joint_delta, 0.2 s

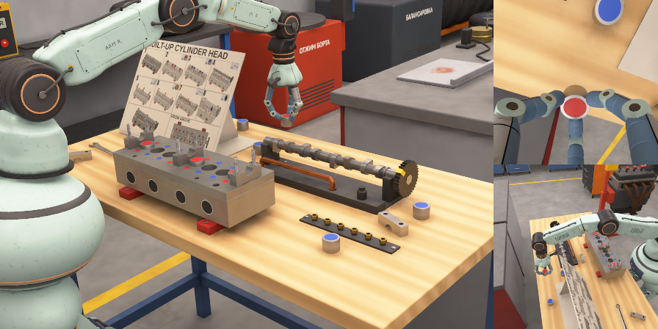R joints 7 59 43 1 69 -87, 665 -86 80, 0 0 -100, 18 98 0, 28, tips 0 -23 146, 19 11 146, -19 11 146. Torso joints 267. Base. Camera -647 -1248 655, 65 66 -38, 69 -72 -6

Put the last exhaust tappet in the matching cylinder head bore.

R505408609501484490485t500524488i473482481m528485482
